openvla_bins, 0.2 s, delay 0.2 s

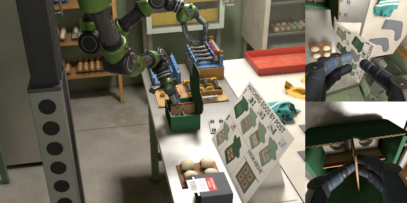R 107 13 1947, 36 73 58, -15 -57 81, 0, tips 0 -8 145, 12 7 147, -12 7 146. L 190 -248 1732, 47 87 14, 88 -47 -2, 11, tips 0 15 145, 12 -14 147, -12 -14 147. Base. Camera 1051, -4 -87 -48

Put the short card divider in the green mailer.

128 132 130 128 128 128 1 128 128 128 128 128 128 128 128 128 128 128 128 128 128 128 23 128 128 128 128 128 128 128 128 128 128 128 128
